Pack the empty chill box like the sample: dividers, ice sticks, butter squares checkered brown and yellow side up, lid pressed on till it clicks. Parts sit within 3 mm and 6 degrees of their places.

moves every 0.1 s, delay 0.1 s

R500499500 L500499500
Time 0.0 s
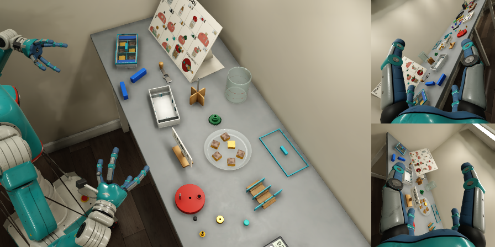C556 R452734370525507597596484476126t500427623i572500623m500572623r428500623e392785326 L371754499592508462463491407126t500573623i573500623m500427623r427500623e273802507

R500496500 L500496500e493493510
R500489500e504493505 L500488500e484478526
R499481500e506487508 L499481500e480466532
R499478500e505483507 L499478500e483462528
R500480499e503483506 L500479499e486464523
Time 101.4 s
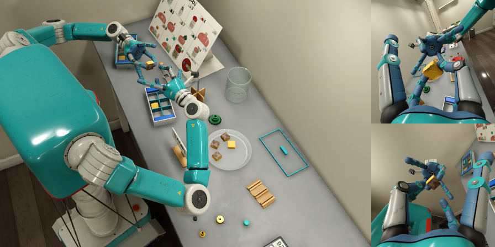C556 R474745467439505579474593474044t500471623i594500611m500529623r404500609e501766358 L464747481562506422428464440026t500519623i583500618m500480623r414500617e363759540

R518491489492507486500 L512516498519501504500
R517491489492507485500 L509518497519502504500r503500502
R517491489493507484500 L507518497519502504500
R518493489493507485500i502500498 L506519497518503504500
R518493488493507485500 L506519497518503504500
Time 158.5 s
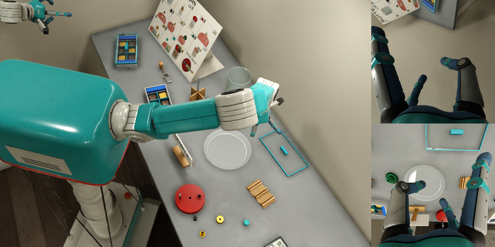C556 R564777428499600500463499407043t500472623i593500612m500528623r405500610e530681381 L362736546532557575488581443044t500528623i596500608m500472623r407500611e276693491

R534517490500519499500i503500497
R533519492500519500500
R531522495500519500500
R529524498500519500500i505500495
R526527502501519499500
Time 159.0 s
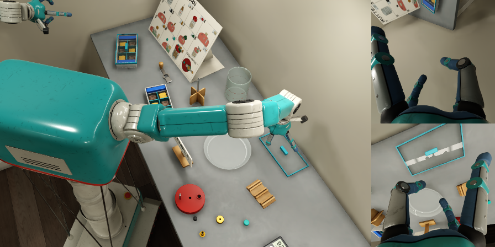C556 R581786424499600500435499424043t500472623i592500612m500528623r405500610e536693382 L362736546532557575488581443044t500528623i596500608m500472623r407500611e276693491

R522529505501519499500
R515525507500519500500i503500497
R508518506500517500500i503500497
R503508504500510499500
R501501501500504499500
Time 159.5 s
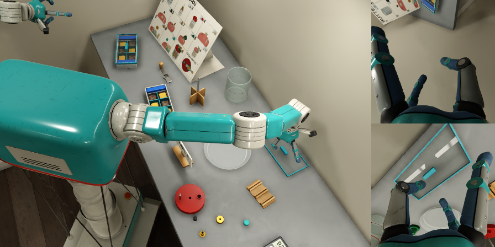C556 R591801426499600500413499451043t500472623i593500612m500528623r405500610e541712387 L363736546532557575488581443044t500528623i596500608m500472623r407500611e276693491

hold
hold
R501506498t500496500m500504500
R503513496500500500500t500494500m500507500
R504517496t500494500m500506500
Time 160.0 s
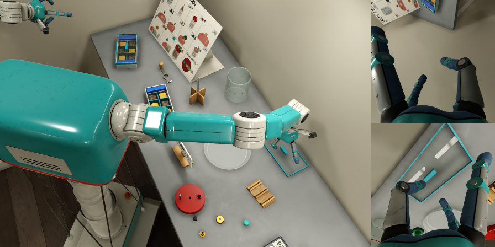C556 R591804426500600500411500455046t500470623i593500612m500530623r405500610e542715387 L362736546532557575488581443044t500528623i596500608m500472623r407500611e276693491

R504517496
R502515497
R500512499
R500510499
R500508500
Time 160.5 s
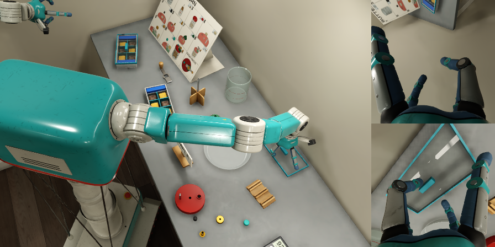C556 R593811425500600500411500455056t500465623i593500612m500535623r405500610e542721389 L362736546532557575488581443044t500528623i596500608m500472623r407500611e276693491

R500504500
hold
R500499499
hold
Rt500505500m500496500
Rm500495500
Rt500506500m500495500
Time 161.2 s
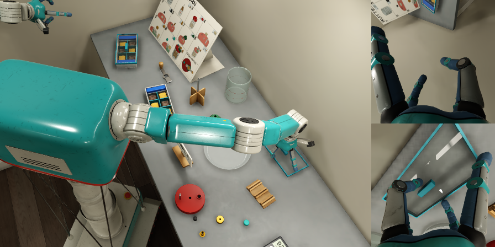C556 R593814425500600500411500455055t500466623i593500612m500534623r405500610e542723389 L362736546532557575488581443044t500528623i596500608m500472623r407500611e276693491

Rt500506500m500495500
Rt500506500m500495500
Rt500506500m500495500
Rt500506500m500495500
Rt500506500m500495500
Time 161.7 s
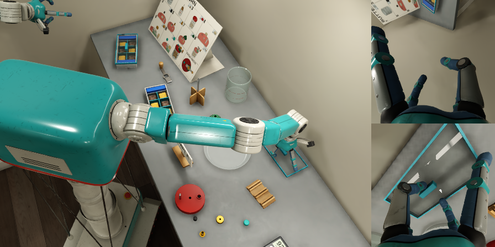C556 R593814425500600500411500455038t500475623i593500612m500527623r405500610e542723389 L362736546532557575488581443044t500528623i596500608m500472623r407500611e276693491

Rt500506500m500495500
Rt500506500m500495500
Rt500506500m500495500
Rt500506500m500495500
Rt500506500m500495500
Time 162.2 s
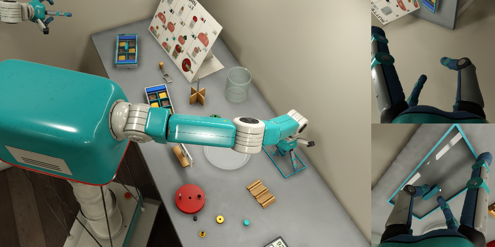C556 R593814425500600500411500455023t500484624i593500612m500520623r405500610e542723389 L362736546532557575488581443044t500528623i596500608m500472623r407500611e276693491

Rt500506500m500495500
Rt500505499m500494500
Rt500503499m500494500
Rm500496499
Rt500507496i503500498m500491495r499500499
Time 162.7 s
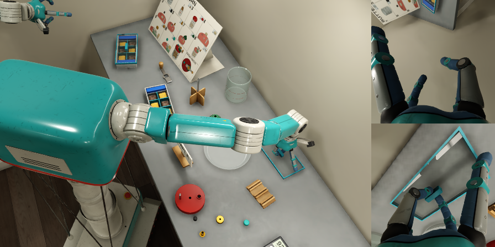C556 R593814425500600500411500455010t500491624i593500612m500514624r405500610e542723389 L362736546532557575488581443044t500528623i596500608m500472623r407500611e276693491

Rt500514492i500500499m500483489r502500502
Rt500518489i497500502m500478485r505500504
Rt500517489i495500504m500478485r506500505
Ri495500504m500477485r506500505
Ri495500504r505500504
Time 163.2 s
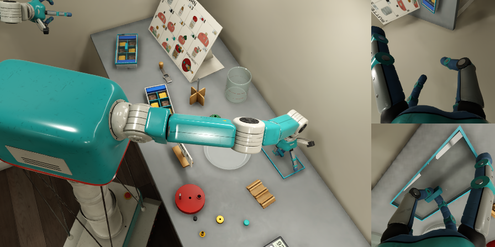C556 R593814425500600500411500455006t500492623i591500613m500512623r409500613e542723389 L362736546532557575488581443044t500528623i596500608m500472623r407500611e276693491

Ri494500504r504500503
Ri494500504
R499497500
R497488498i495500503r501500501
R494476498
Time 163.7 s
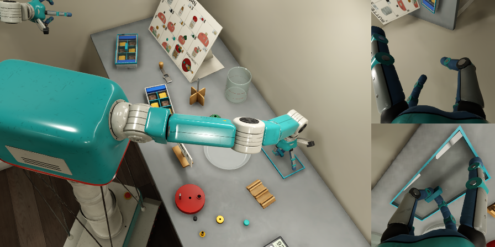C556 R593814425500600500411500455006t500492623i583500618m500512623r414500617e542722389 L363736546532557575488581443044t500528623i596500608m500472623r407500611e276693491

R488464502500501500500
R482456507
R478453510500502500500
R475453511
R473456512500501501500
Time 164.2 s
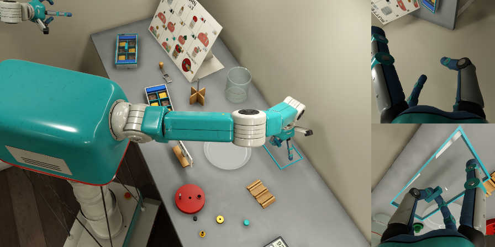C556 R585795427501600500410500456006t500492623i580500620m500512623r415500618e540704385 L363736546532557575488581443044t500528623i596500608m500472623r407500611e276693491

R472458514500502501500
R469461515
R466463516500501500500
R464466517500502500500
R463469518
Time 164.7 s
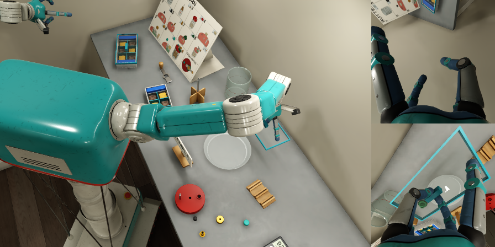C556 R569773435500600500409500459006t500492623i580500620m500512623r415500618e533686382 L363736546532557575488581443044t500528623i596500608m500472623r407500611e276693491

R460472519500501501500
R459475520500502501500e496493497
R458480520e500499499
R456484521500501500500e504505502
R455488522500502501500e510514505
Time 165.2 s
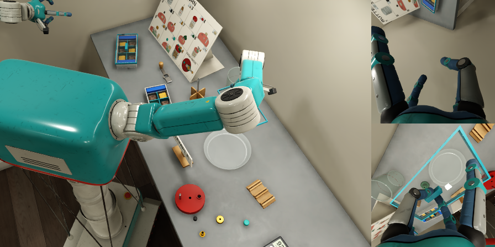C556 R547759446500600500408500462006t500492623i580500620m500512623r415500618e529680381 L362736546532557575488581443044t500528623i596500608m500472623r407500611e276693491

R455492522501502501500e517527509
R455497522500502501500e524545516
R455501522500502500500e527561527
R455505523501502500500
R456509522501503501500
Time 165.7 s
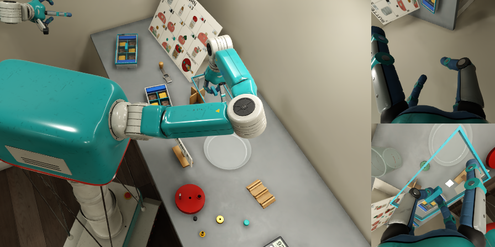C556 R520756460500600500406500465006t500492623i580500620m500512623r415500618e541706393 L363736546532557575488581443044t500528623i596500608m500472623r407500611e276693491

R455513522
R457517521500502500500
R458521520500502500500
R460524520500502501500e491527543
R462528519500502501500e489520539
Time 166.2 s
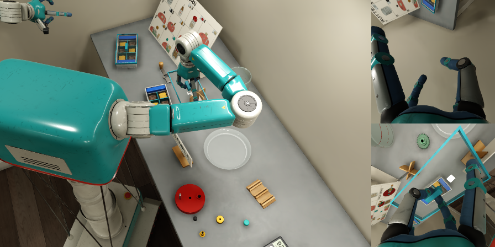C556 R498764471500600500405500468006t500492623i580500620m500512623r415500618e541724414 L362736546532557575488581443044t500528623i596500608m500472623r407500611e276693491

R464532517500502501500e486523535
R467535516
R470537515501502500500
R473539513
R475540511500502500500
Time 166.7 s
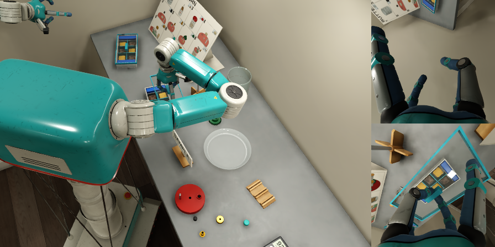C556 R477785481500600500404500471006t500492623i580500620m500512623r415500618e531741435 L363736546532557575488581443044t500528623i596500608m500472623r407500611e276693491

R481534509
R488524506500501501500
R495511502501501500500
hold
R500498499
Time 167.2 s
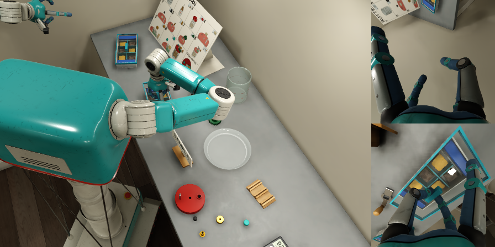C556 R470799485500600500404500473006t500492623i580500620m500512623r415500618e526749439 L363736546532557575488581443044t500528623i596500608m500472623r407500611e276693491

hold
R500500499
R502507500500500501500
R503513500
R502512499500501501500
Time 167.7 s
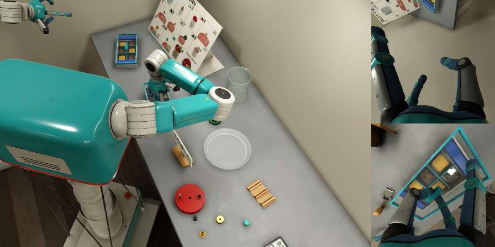C556 R471802485499600500404499474006t500492623i580500620m500512623r415500618e526750437 L362736546532557575488581443044t500528623i596500608m500472623r407500611e276693491

R500509499
R500507500
R500504500
R500501499
R500500499
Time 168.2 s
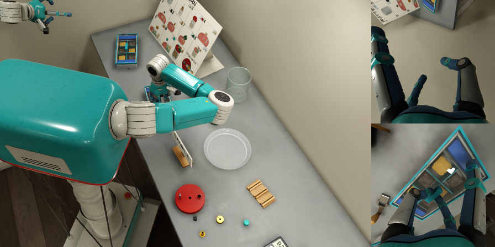C556 R471806485499600500403499474006t500493623i580500620m500512623r415500618e526752436 L362736546532557575488581443044t500528623i596500608m500472623r407500611e276693491

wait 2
R500504499
R500508499
R500510499
R500512499
R500514499
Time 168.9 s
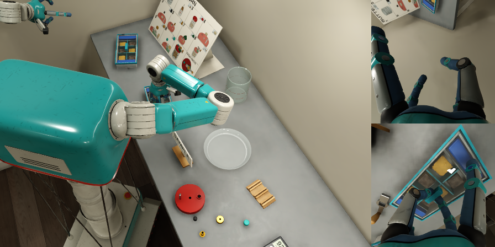C556 R471807485499600501403499474006t500493622i580500620m500512622r415500618e526752436 L362736545532557576488582443044t500528623i596500608m500472623r407500611e276693491

R500514499
R500514499
R500513499
R500508499
R500503499
R500499499
R500496499
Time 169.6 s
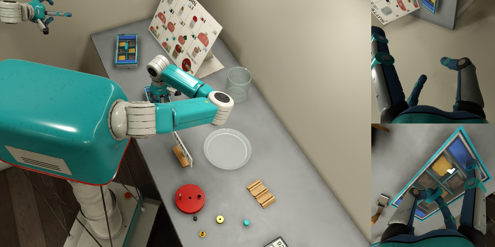C556 R471807485499600500403499474006t500493622i580500620m500513622r415500618e526752436 L362736546532557575488581443044t500528623i596500608m500472623r407500611e276693491

R500494499
R500493499
hold
hold
hold
